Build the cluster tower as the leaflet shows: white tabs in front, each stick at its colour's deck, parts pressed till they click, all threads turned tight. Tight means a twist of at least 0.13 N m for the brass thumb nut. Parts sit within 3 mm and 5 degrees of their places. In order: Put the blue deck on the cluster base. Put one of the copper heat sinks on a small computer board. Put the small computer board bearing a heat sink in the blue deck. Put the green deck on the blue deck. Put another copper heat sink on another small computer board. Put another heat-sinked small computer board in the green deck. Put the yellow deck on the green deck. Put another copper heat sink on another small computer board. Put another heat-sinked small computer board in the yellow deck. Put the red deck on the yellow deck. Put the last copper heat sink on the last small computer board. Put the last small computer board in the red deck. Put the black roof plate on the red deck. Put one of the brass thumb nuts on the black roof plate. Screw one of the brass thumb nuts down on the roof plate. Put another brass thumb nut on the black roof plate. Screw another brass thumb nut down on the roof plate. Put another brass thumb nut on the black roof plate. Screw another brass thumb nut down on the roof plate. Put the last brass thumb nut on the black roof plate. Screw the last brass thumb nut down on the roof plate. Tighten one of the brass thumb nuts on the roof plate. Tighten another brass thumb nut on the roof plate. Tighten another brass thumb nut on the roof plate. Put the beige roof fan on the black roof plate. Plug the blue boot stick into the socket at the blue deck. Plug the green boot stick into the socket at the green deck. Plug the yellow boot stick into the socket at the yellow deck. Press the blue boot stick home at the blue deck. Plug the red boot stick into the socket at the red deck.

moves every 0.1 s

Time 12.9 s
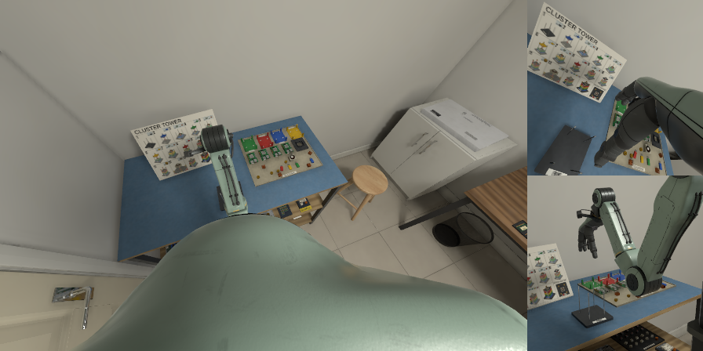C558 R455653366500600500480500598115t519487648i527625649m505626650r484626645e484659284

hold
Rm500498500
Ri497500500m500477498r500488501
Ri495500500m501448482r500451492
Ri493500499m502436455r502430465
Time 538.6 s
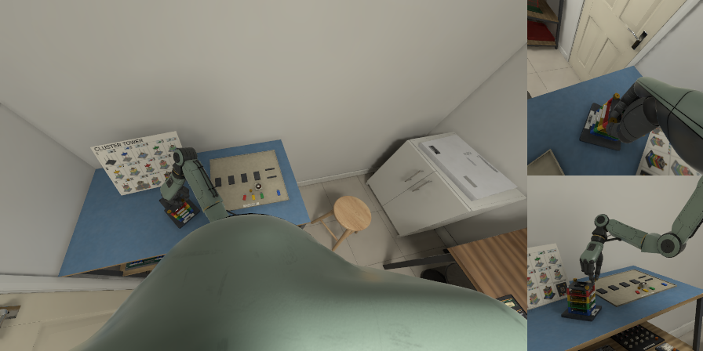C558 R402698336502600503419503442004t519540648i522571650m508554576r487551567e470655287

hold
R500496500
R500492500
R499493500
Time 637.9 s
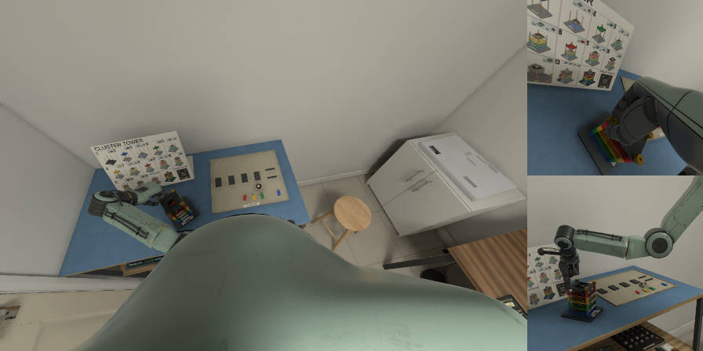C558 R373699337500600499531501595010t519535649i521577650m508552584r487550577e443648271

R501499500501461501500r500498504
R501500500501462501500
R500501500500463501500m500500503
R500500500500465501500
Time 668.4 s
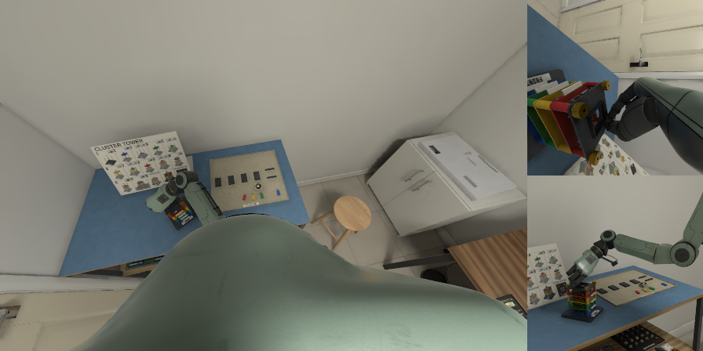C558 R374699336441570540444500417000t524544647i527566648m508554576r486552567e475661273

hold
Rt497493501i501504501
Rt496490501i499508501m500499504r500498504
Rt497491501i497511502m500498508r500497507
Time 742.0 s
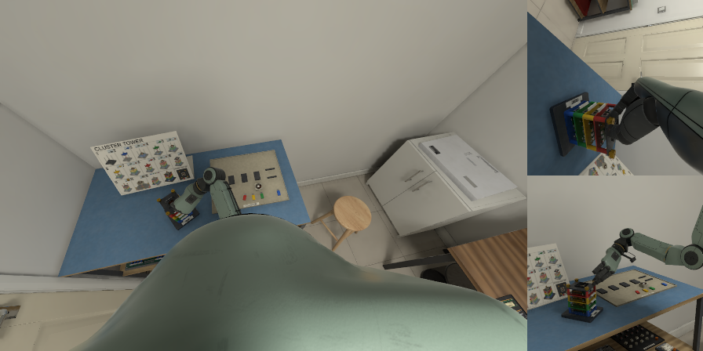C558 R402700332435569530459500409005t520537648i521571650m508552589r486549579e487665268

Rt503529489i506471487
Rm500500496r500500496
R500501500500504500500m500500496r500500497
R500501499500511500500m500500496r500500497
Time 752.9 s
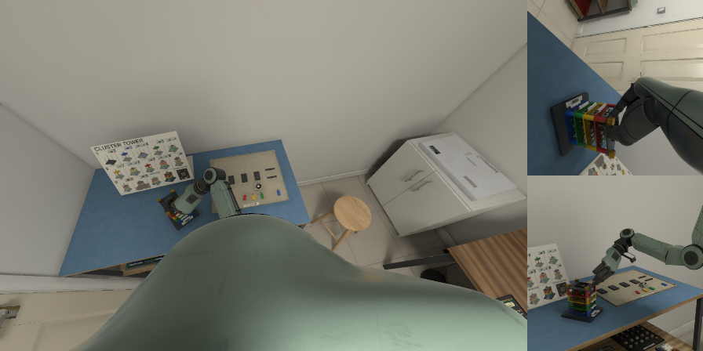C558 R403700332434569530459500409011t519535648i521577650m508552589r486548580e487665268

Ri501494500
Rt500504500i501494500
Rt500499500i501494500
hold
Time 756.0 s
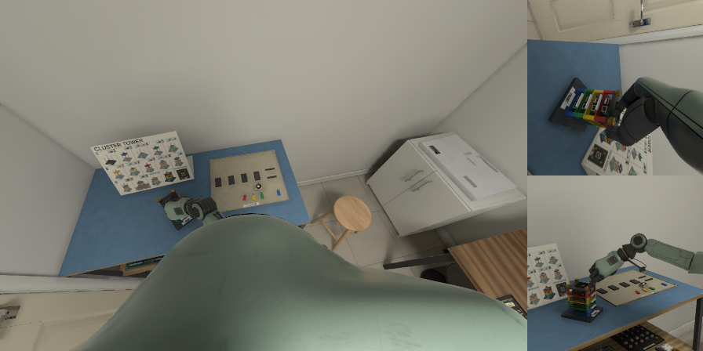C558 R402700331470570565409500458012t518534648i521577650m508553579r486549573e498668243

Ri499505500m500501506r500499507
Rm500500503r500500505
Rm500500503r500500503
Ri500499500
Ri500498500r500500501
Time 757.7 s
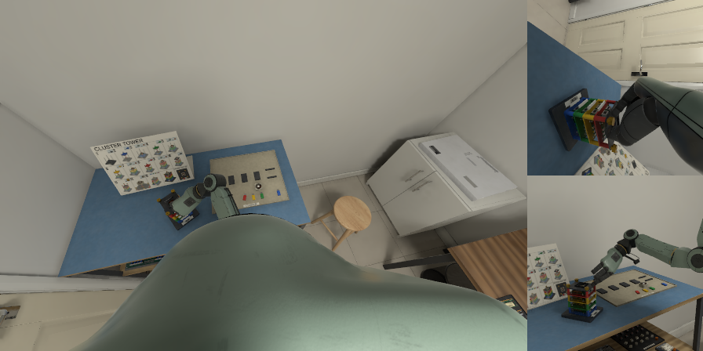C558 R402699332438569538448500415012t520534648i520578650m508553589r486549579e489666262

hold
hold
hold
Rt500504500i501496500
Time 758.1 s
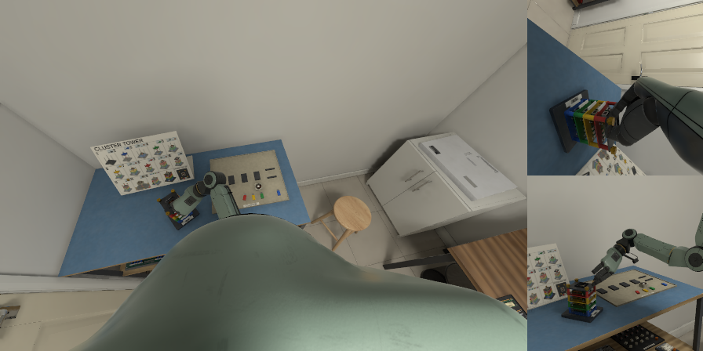C558 R403699332438569536450500413012t520534648i520578650m508553589r486549579e488666263

hold
Ri500496500
Rt500503500i500496500
Rt500503500i500496500
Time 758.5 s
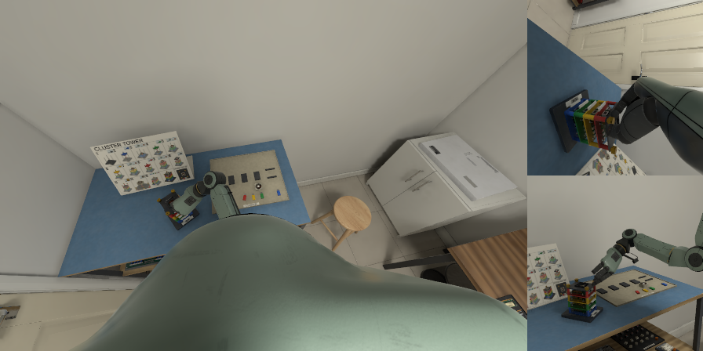C558 R403699332438569536450500413006t520538649i521573650m508553589r486549579e488666263

Rt500499500i501496500
Rt500505498i501495498
Rt501517495i502484494m500500497r500500497
Rt503527490i504475489m500500496
R500500500500501500500t503529489i505474488r500500496
R499500499500507500500i505473488m500500496r500500497
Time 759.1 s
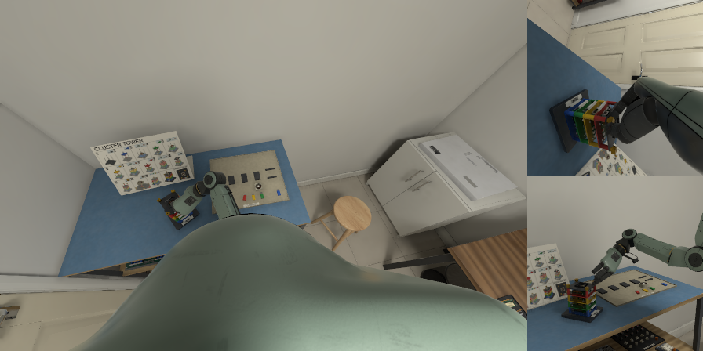C558 R402700332438569537449500414002t520540648i521570649m508553586r486549576e488666263

R499500498500513500500m500500496r500500497
R499500497500515500500m500500496r500500497
R498501498500516500500m500500496r500501497
R498501498500517500500
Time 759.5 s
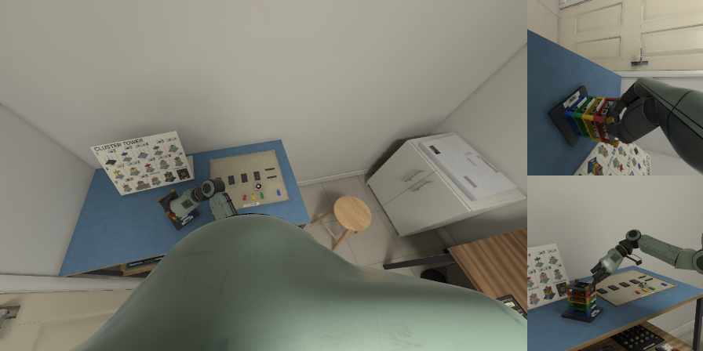C558 R402699332447570548432500426003t520540648i523569649m508553581r486549572e492667255

R499501498500517500500t504529489i503475489m500500497r500501497
R499501498501517500500m500500497r500501497
R498501498501517500500
R498500499501516500500m500501498r500501498
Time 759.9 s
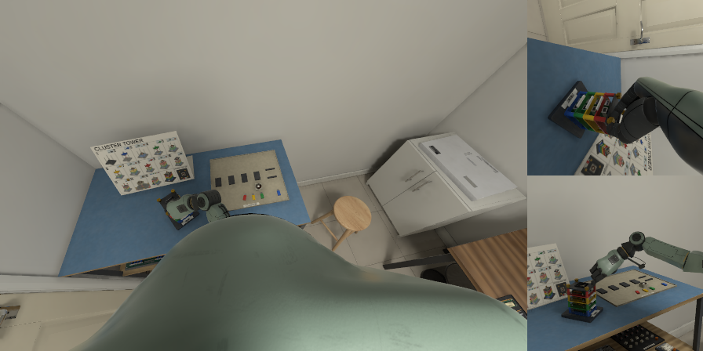C558 R402700332462570560416500446003t518539648i522569649m508553577r486551569e496668247

R499500499501514500500
R499500500501508501500
hold
hold
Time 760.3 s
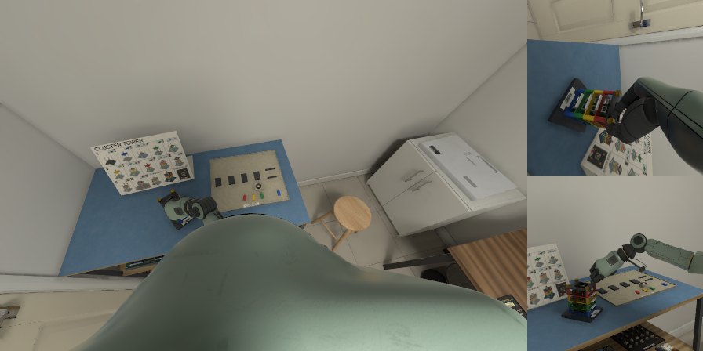C558 R402700331469569565409500458003t518539648i522569649m508554576r486551568e498668244

Rt506526490i504479491
Rt504518494i502485495
Rt501504499i500496499
Rt499500500i499500500
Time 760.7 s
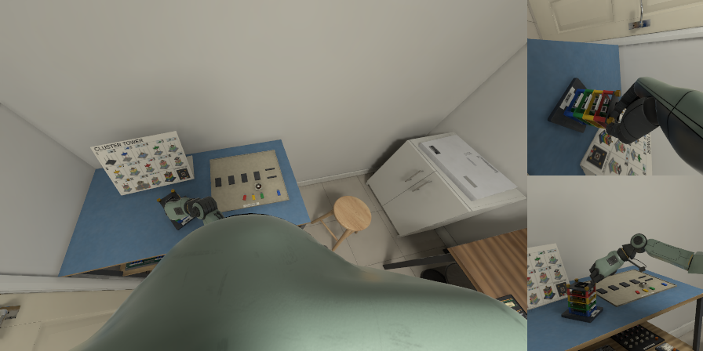C558 R402700331469569565410500457005t519538648i522570649m508554576r486551568e498668244

Rt500499500i500500499
Ri500501500
Rt500500499
Rt500497500i499503500
hold
Ri500503499
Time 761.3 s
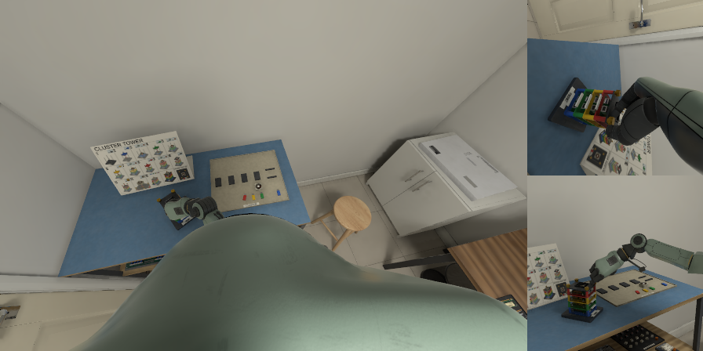C558 R402700332469569565410500457010t518535648i521574649m508554576r486551568e498668244

Ri500502500m500500502r500499503
Rt501500500i500502501m500501505r500499506
Rm500500506r500499506
Ri499501500m500496507r500499507
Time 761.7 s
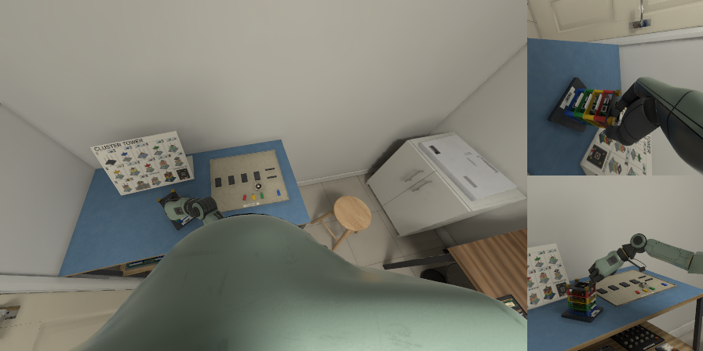C558 R402700332469569565409500457012t519534648i521577650m508554580r486550573e498668244

Rm500498507r500499506
Ri500501500m500500506r500499504
R500500500499498500500r500499502
R502500500499493499500m500501502
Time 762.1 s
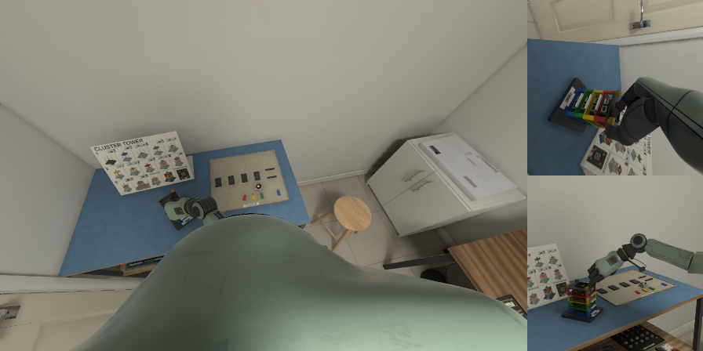C558 R402700331468569565410500456012t519534648i521578650m508552588r487549579e498668244

R503500501500487499500r500500501
R503500501500484500500m500500501
R502500502499484500500
R502500502500484500500
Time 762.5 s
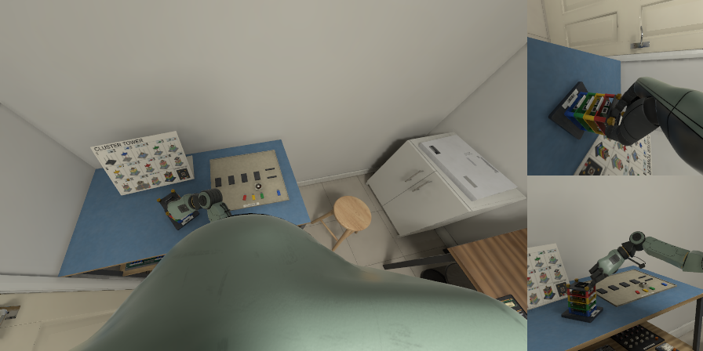C558 R402700331455570556422500438012t519534648i521578650m508553589r487549580e495668249

R502500502500484500500
R501500502499484499500
R501500503499484499500
R501500503500485500500
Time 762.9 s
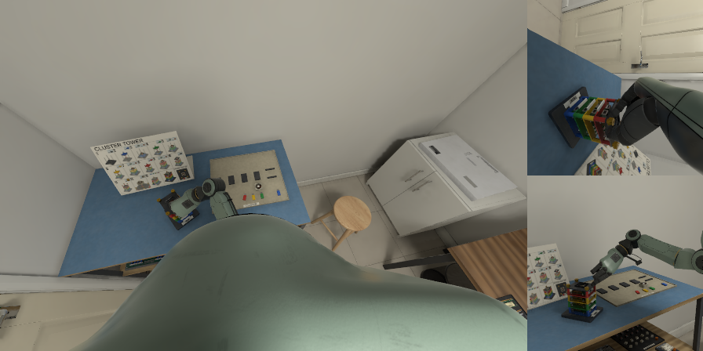C558 R403700332443570544439500421012t519534648i521578650m508553589r487549580e491667258

R501500502500487500500
R501500501499493500500
hold
R500500500500500499500
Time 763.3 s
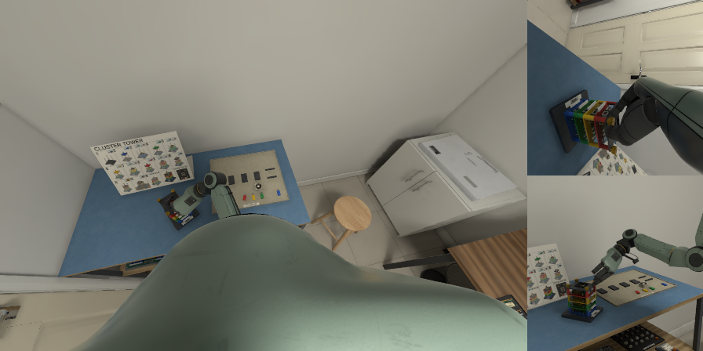C558 R403700332438569536449499414012t519534648i521578650m508553589r487549580e489666263

Rt501502500i500499500
Rt501505500i500496500
R500500500
Rt500504500i500496500
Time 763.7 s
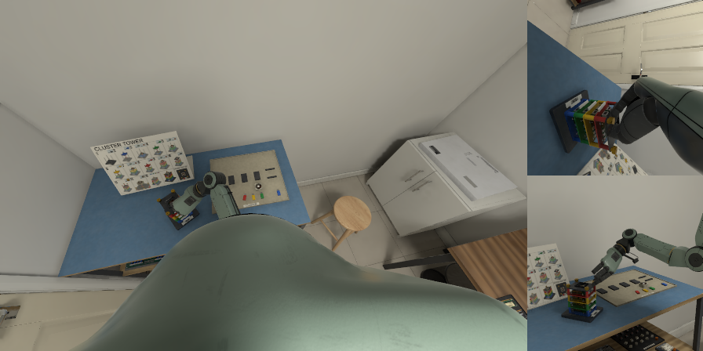C558 R403700332438570536449500414007t520538649i521575650m508553589r487549580e488666263

Rt500499500i500496500
Ri501496500
Ri501496500
Rt501509498i501493498m500500499r500500499
Rt501520495i502484494m500500496r500500496
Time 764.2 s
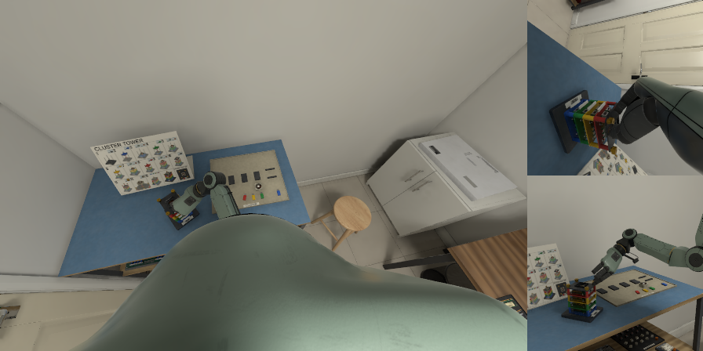C558 R403699332438570536449500414004t520538649i522570650m508553589r486549579e488666263

Rt503526491i504478490
R500500500500502500500t501517495i502485495m500500496r500500496
R499500499500508500500t501512496i502489496m500500496r500500497
R498500498500513500500t501513496i502488496m500500496r500500497
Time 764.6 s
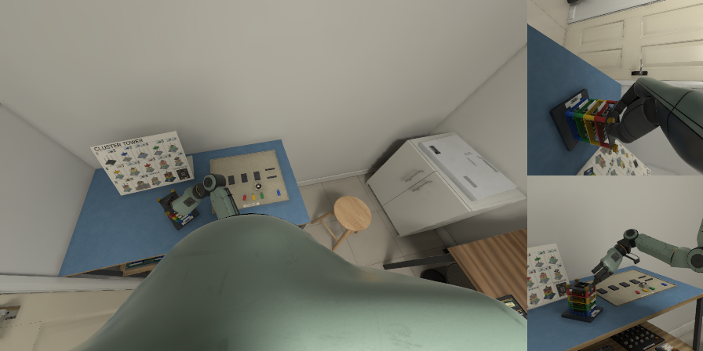C558 R403700332442570541442500418003t519539648i522570650m508553583r487549574e489666261

R498500498500516500500t501512497i502488496m500500496r500501497
R498501498501516500500t501513496m500500496r500501497
R497501499501516500500m500500496r500501497
R497500499500517500500t502514496m500500497r500501497
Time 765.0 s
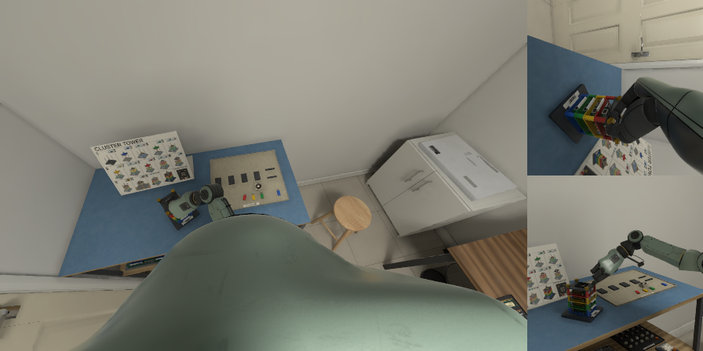C558 R402700331454570554424500435004t519539648i522570649m508553578r486550570e493667252

R498500499500517501500m500501497r500501497
R498500499501516501500t503513496i502490496r500501498
R498500500501515500500r500501499
R498500500501513500500t503514496
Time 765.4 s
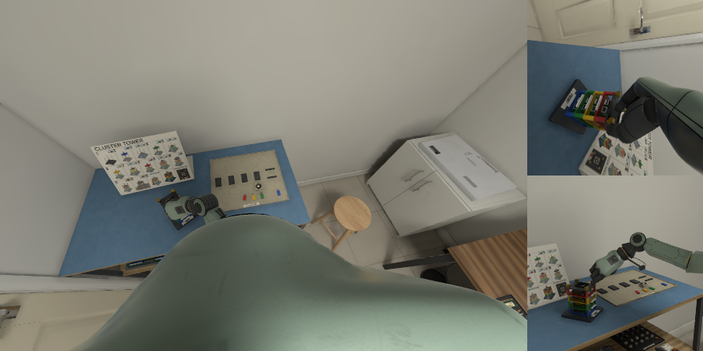C558 R402700332468570564411500455004t518539648i522570649m508554576r486551568e497668245

hold
R501500500500502500500
R500500500i501490497
R500500500t504515495i501488496
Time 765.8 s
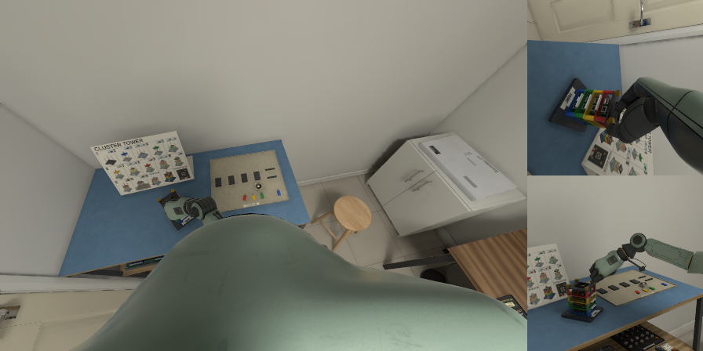C558 R402700331470570565409500458004t518539648i522570649m508554576r486551567e498668244

Rt503511497i501491498
Rt501503499i501498499
Rt500499500i501500500
Ri500501500
Rt500499500
Rt500499500i500501500
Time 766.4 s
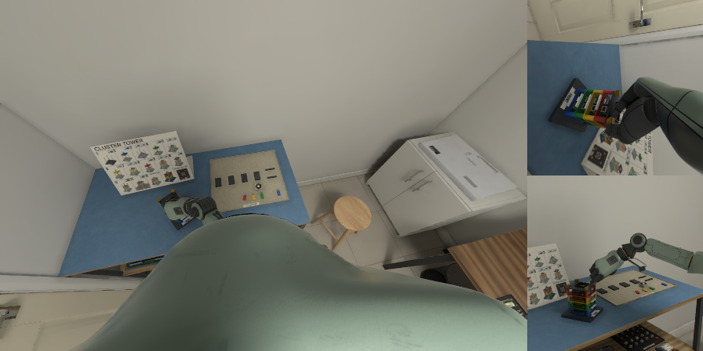C558 R402699331470570565409500458006t519538649i522572649m508554576r486551567e498668244

Rt500498500i500502500
hold
Ri500502500
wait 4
R501501500500494500500i499501499
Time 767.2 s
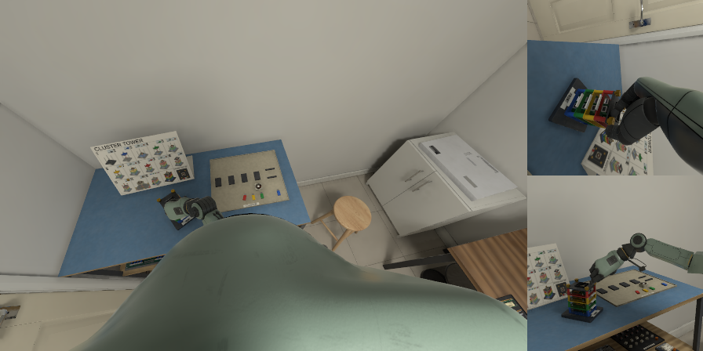C558 R402700331470570565410500457010t518536648i522574649m508554576r486551567e498668244

R502501501500487500500
R503501502500484500500
R502500502500483500500t500499500i500500501m500499503r500499502
R502500502500483500500t501499500i500501501m500499507r500498506
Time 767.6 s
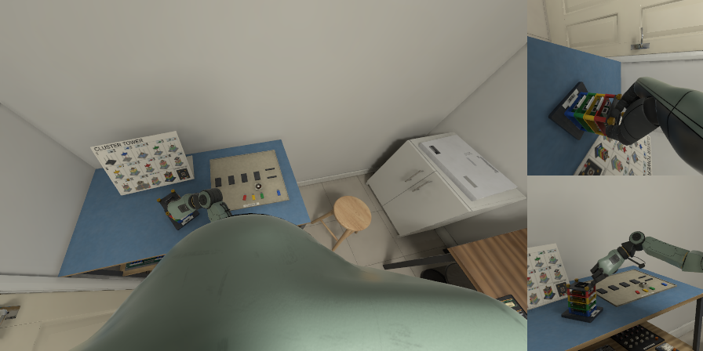C558 R402700331454569556423500436010t518535648i521575649m508553577r486551569e495668248

R502500502500484500500i500501501m500501506r500497507
R501500502500484500500m500500505r500499506
R501500503500484500500
R502500503500484500500i499501500m500500503r500500503
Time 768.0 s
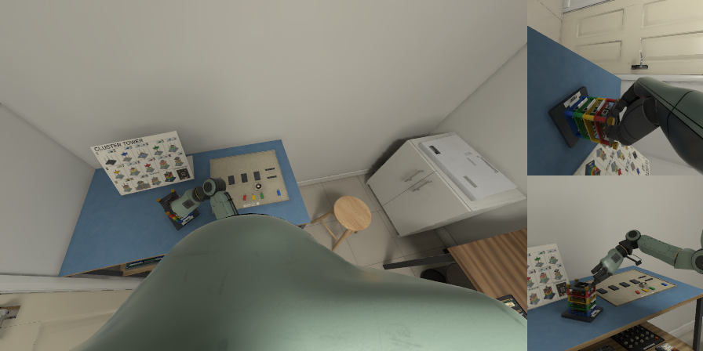C558 R402700332442569543441500420011t519535648i521577650m508553584r486549576e491667257

R502500502499486499500m500500503
R501500501499492499500r500500502
Rm499500502r500500502
Rm499500502
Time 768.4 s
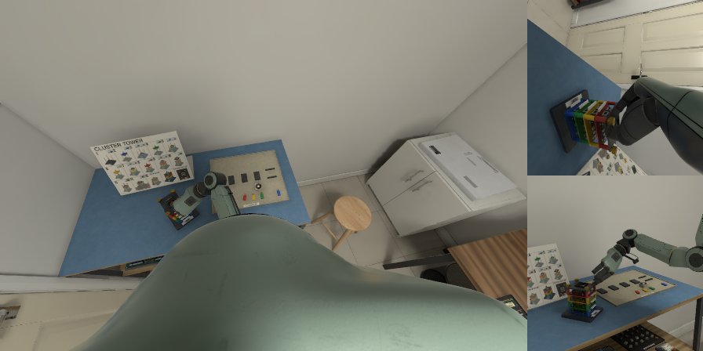C558 R403700332438569537449500414011t519535648i521578650m508553587r487549579e489666262

R499500500500500500500t500501500m500500503
Rt500504500i500497500r500500501
hold
Rt500504500
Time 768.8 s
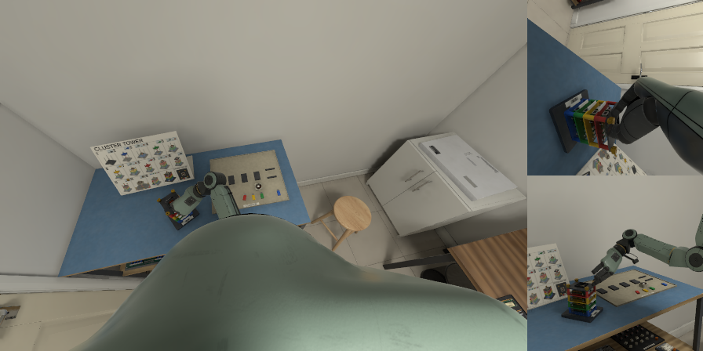C558 R402700332438569537449500414008t519538649i521575650m508553589r487549580e489666263

Rt500499500i500497500
Ri500497501
Ri500497501
R500500500i500495500
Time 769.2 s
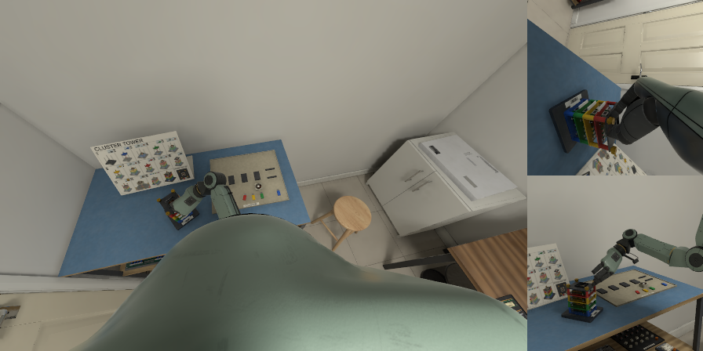C558 R402700332438569537449500414007t519536649i521573651m508553589r487549580e488666263

Ri501493500
Ri501495500
Rt501511498i502488496m500499499r500500498
Rt502522493i504478490m500499496r500500496
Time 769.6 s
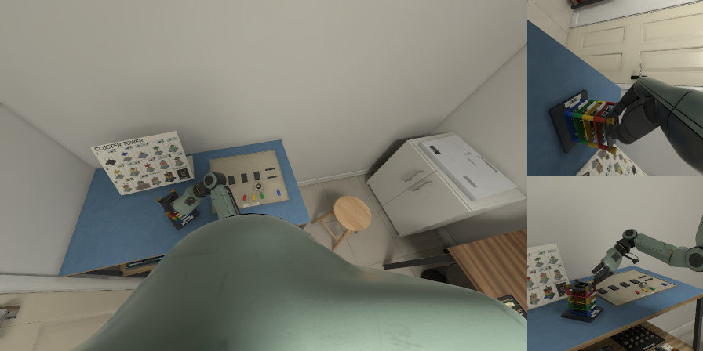C558 R402700332438569536449500414004t519538649i521569651m508552589r487549579e489666263

R500501501500501500500t503530489i506470485
R500501500500507499500m500500496r500500496
R499501499500513499500t503529489i506470486m500500496r500500497
R499501498500516500500m500500496r500500497
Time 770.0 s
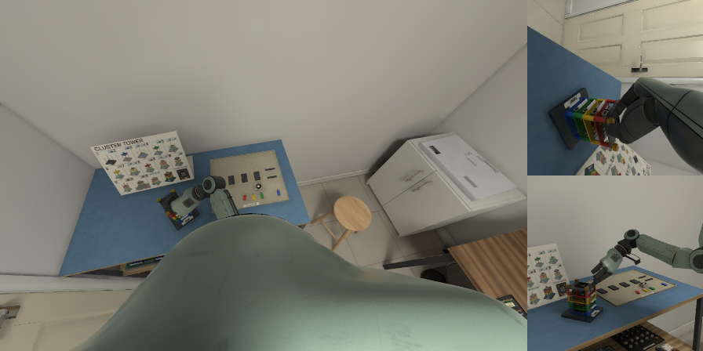C558 R402700332443570544439500421003t519539648i522568650m508552583r487549574e490666259

R499501499501516500500i506471487m500500496r500501497
R499501499501517500500
R499501499501517500500t505530488m500500496r500501497
R499501499500517500500
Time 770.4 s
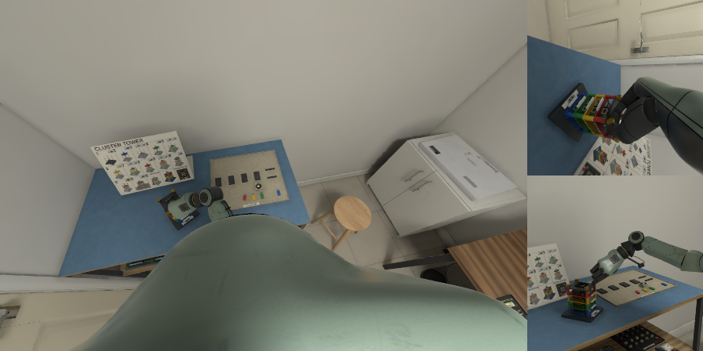C558 R402700331456570556421500438003t518538648i522568650m508552579r486550570e494668250

R498501500500517500500m500501497r500501497
R498501500501516500500
R498501501501514500500
R499500502501509500500
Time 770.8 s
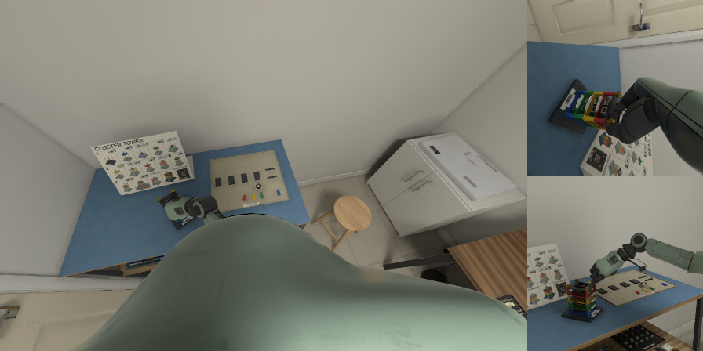C558 R402700331469570565410500457003t518539648i522568650m508553577r486551568e498668244

hold
hold
Rt504522492i504478491r500501499
Rt501508498i501492498r500501500
Rt500499500i500501500r500499500
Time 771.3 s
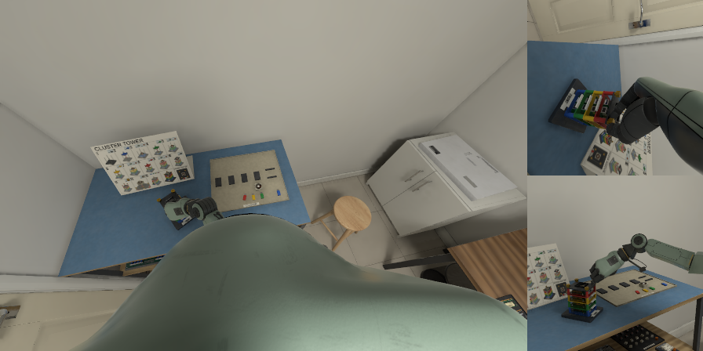C558 R402700331469569565409500458004t518539648i521569650m508553577r486552568e499668244

Rr500499501
Rt500499500
Rt500499500i500500499
Rt500497500i500501500
Rt500495500i499506499m500500502r500499503
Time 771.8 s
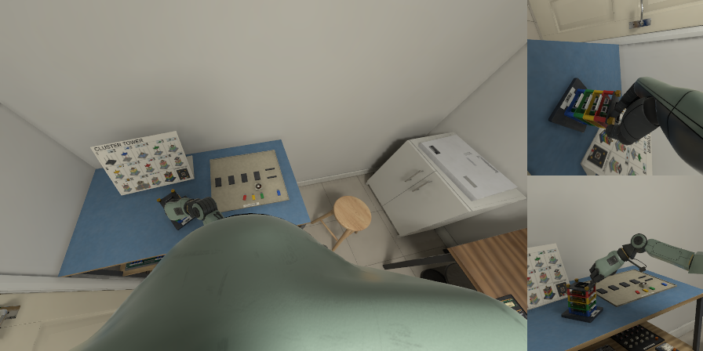C558 R402700331470569566409500458008t518536648i521573650m508553577r486551568e499668243

Rt501497500i499507499m500497505r500499506
Rt501499500i499506499m500499508r500498507
Rt501501500i500502500m500500505r500499507
R499500499i500500501m500500503r500499505
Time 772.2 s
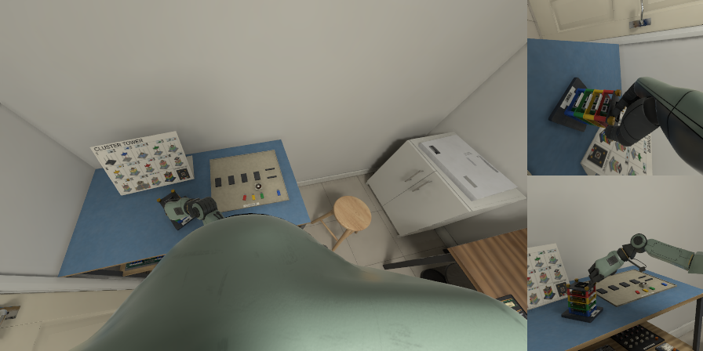C558 R402700331470569566409500458013t519534648i521579649m508552584r487548577e498668243

Ri500499501m500500503
R500500500r500500502
Ri500499500m499500503
R501500500500499500500m499500503
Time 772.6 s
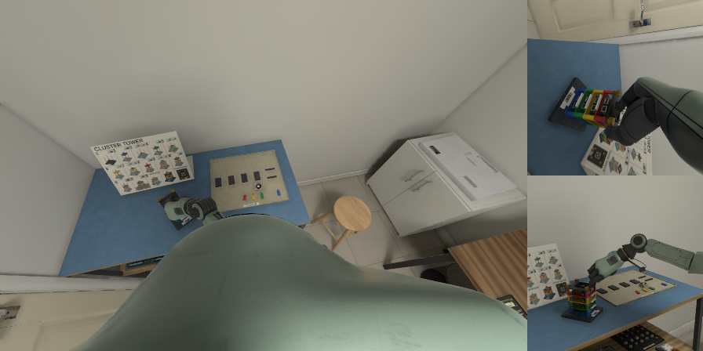C558 R402700331470569566409500458012t519534648i521578650m508551587r487548580e498668243

R501500500500493500500
R502500500499487500500m500501502
R503500501499484500500
R503501502500483499500
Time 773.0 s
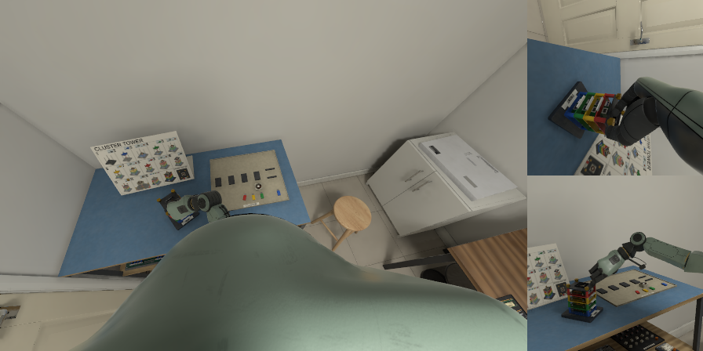C558 R402700331457569558419500441012t519534648i521578650m508552589r487548580e496668247

R502500502500483499500
R502500502499483500500
R501500502499483500500
R501500503500483499500
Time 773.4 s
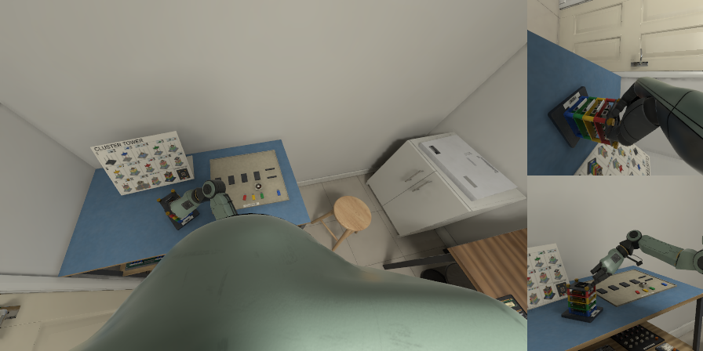C558 R402700331444569545437500422012t519534648i521578650m508552590r487548580e492667255

R502501503500484499500
R501501502499485500500
R501500501499491500500
hold
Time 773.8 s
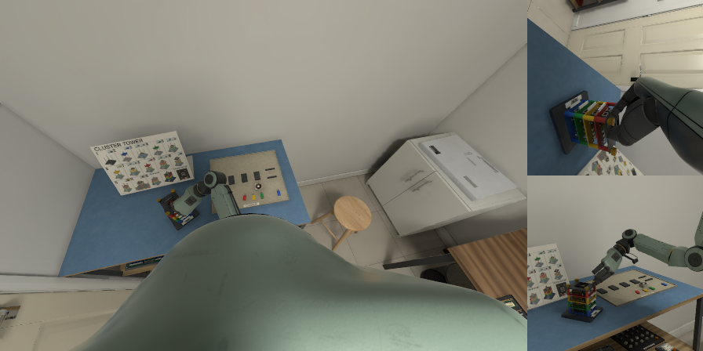C558 R403700331437569534452499412012t519534648i521578650m508552590r487548580e488666263

hold
Rt500501500i500498500
Rt500504500i500495500
Ri500495500
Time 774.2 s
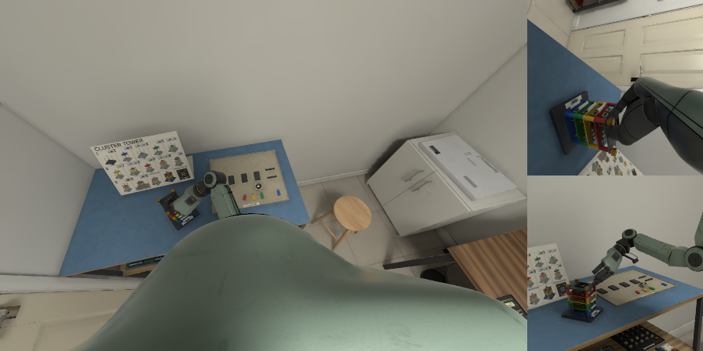C558 R403700331437569535452499413009t519536648i521575650m508552590r487548580e488666264

Rt500504500i501494500
Rt500498500i501494500
Rt500498500i501494500
Ri501494500
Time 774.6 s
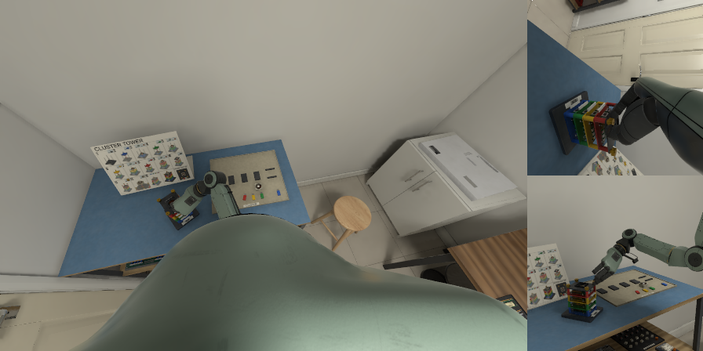C558 R403699331437569534452499413007t519535649i521570651m508552590r487548580e488666264

Rt500507499i501493498m500500499r500500499
Rt502519495i503483493m500500497r500500497
Rt503529490i505473487m500500496r500500496
Ri505474488m500500496r500500496
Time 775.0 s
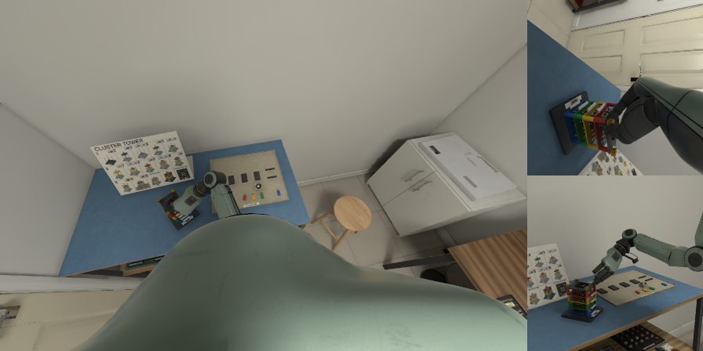C558 R403700331437569534452499413003t520538648i522568650m508552586r487548576e488666264

R499500500501504500500i505473488m500500496r500500497
R498500500501508500500t502528490i505472487m500500496r500500497
R498500500500509500500m500500496r500500497
R499501500500508500500t503529489i505473487m500500496r500501497
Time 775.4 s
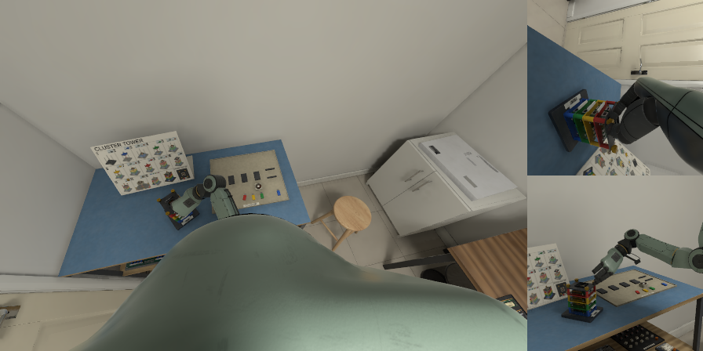C558 R402699331441569541443499418003t519538648i523567650m508553581r487548572e490666260

R499501501500505500500m500500496r500501497
hold
Rm500501497r500501497
hold
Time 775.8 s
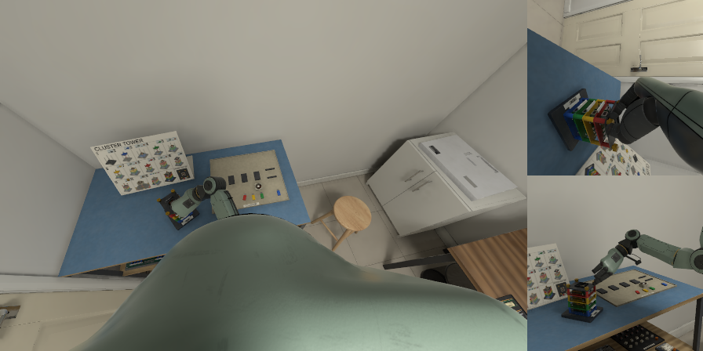C558 R402699331442569542440499420003t519538648i523567650m508553577r487550569e490667258

hold
Rr500502499
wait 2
R499501501501505499500
R499501500501510499500
